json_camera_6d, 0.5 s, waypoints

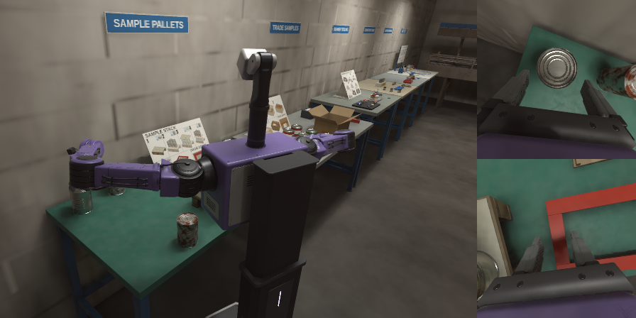R 117 65 1689, -36 69 62, 66 -28 70, 50. L -676 105 1331, -46 69 56, 48 -35 81, 94. Base. Camera 847, 6 -90 -42
{"right": {"position": [0.117, 0.065, 1.689], "rotation": [-0.661, -0.662, 0.353, 0.657, -0.283, 0.699], "gripper": 0.050}, "left": {"position": [-0.676, 0.105, 1.331], "rotation": [-0.751, -0.638, 0.170, 0.477, -0.346, 0.808], "gripper": 0.094}, "base": [0.000, 0.000, 0.000]}

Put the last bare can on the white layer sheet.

{"right": {"position": [0.117, 0.065, 1.689], "rotation": [-0.661, -0.662, 0.353, 0.657, -0.283, 0.699], "gripper": 0.050}, "left": {"position": [-0.714, 0.164, 1.379], "rotation": [-0.751, -0.638, 0.170, 0.477, -0.346, 0.808], "gripper": 0.094}, "base": [0.000, 0.000, 0.000]}
